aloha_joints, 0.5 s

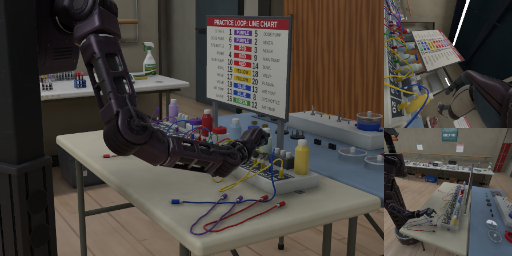R joints -22 27 27 80 -14 33 18, 392 -478 153, 81 -38 -45, 57 32 76, 14, tips 13 21 104, 13 58 105, 5 36 62, -8 34 55, -18 33 50. Torso joints 747. Base. Camera -898 -993 526, 84 49 -22, 50 -87 0
[-0.389, 0.474, 0.478, 1.388, -0.240, 0.570, 0.313, 0.17, 0.013, 0.021, 0.104, 0.013, 0.058, 0.105, 0.005, 0.036, 0.062, -0.008, 0.034, 0.055, -0.018, 0.033, 0.050, 0.747, 0.000, 0.000, 0.000]

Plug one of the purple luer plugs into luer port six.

[-0.485, 0.685, 0.337, 1.265, -0.442, 0.888, 0.163, 0.17, 0.013, 0.021, 0.104, 0.013, 0.058, 0.105, 0.005, 0.036, 0.062, -0.008, 0.034, 0.054, -0.017, 0.033, 0.049, 0.747, 0.000, 0.000, 0.000]
